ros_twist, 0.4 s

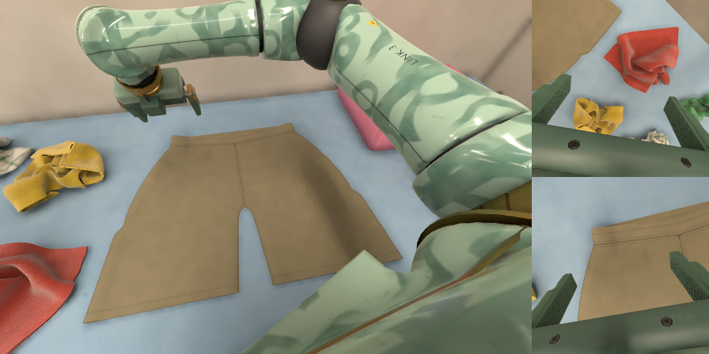R 634 -108 177, 42 -22 -88, -42 -91 2, 110. L 478 225 347, 0 0 -100, 0 100 0, 110. Base. Head -35 52. Camera 162 -43 484, 50 -35 -79, -57 -82 0

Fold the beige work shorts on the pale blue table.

right_twist: {linear: {x: 0.016, y: 0.001, z: -0.011}, angular: {x: -0.02, y: -0.01, z: 0.00}}
right_gripper: {position: 0.105}
left_twist: {linear: {x: -0.015, y: -0.011, z: -0.034}, angular: {x: -0.01, y: 0.01, z: -0.08}}
left_gripper: {position: 0.105}
cmd_vel: {linear: {x: 0.000, y: 0.000}, angular: {z: 0.000}}
head: {pan: 0.00, tilt: 0.00}
